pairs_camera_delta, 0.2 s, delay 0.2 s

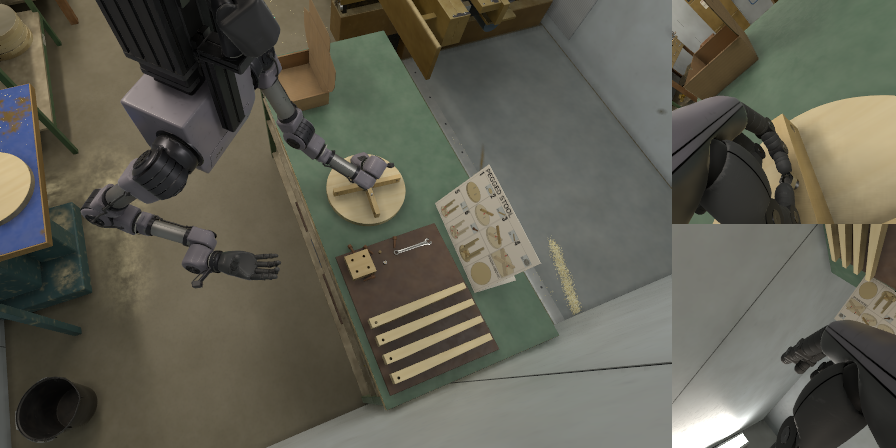R -215 113 1068, 60 -25 -76, 78 40 48, 96, tips 15 -12 123, 26 105 124, 5 106 125, -16 106 122, -40 102 103. L 115 -234 1720, -6 40 91, 36 86 -36, 2, tips 15 -33 108, 22 -56 110, 5 -45 62, -12 -43 55, -28 -40 51. Base. Camera 2409, 5 -40 -92

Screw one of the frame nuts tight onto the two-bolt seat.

R: position x=+0 y=+0 z=+0 thumb thumb_x=+0 thumb_y=+0 thumb_z=+0 ring ring_x=+0 ring_y=+0 ring_z=+0 | L: position x=+0 y=+1 z=+3 grip=-2 thumb thumb_x=+1 thumb_y=-5 thumb_z=-2 index index_x=-1 index_y=+6 index_z=-3 middle middle_x=+0 middle_y=+0 middle_z=+0 ring ring_x=+0 ring_y=+0 ring_z=+0 little little_x=+0 little_y=+0 little_z=+0 | base forward=+0 left=+0 turn_left=+0.0
